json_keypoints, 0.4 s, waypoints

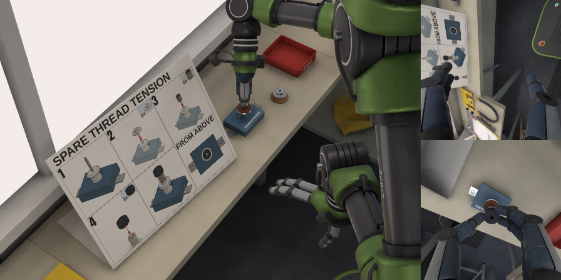R 551 -66 98, 1 -1 -100, 63 -78 1, 18, tips 0 -18 145, 12 16 146, -12 18 146. L 200 184 188, 57 0 -82, -82 0 -57, 126, tips 0 75 145, 12 -74 147, -12 -74 147. Base. Camera -194 878 1349, 44 -48 -76, -76 -65 -2
{"right": {"points": [549.0, -65.2, 218.5, 538.7, -51.1, 98.2, 562.7, -80.8, 98.8], "thumb": [0.0, -18.3, 144.8], "index": [11.5, 16.3, 145.9], "middle": [-11.5, 17.8, 146.4]}, "left": {"points": [131.4, 184.7, 286.1, 140.2, 184.4, 145.9, 260.0, 184.6, 229.5], "thumb": [0.0, 75.2, 145.4], "index": [11.5, -74.1, 146.5], "middle": [-11.5, -74.1, 146.5]}, "base": [0.0, 0.0, 0.000]}

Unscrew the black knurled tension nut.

{"right": {"points": [550.5, -67.1, 220.5, 539.0, -69.8, 100.5, 561.7, -64.6, 100.4], "thumb": [0.0, -6.7, 140.6], "index": [11.5, 8.7, 143.2], "middle": [-11.5, 8.9, 143.5]}, "left": {"points": [131.5, 184.4, 286.0, 140.4, 184.2, 145.8, 260.2, 184.3, 229.5]}}
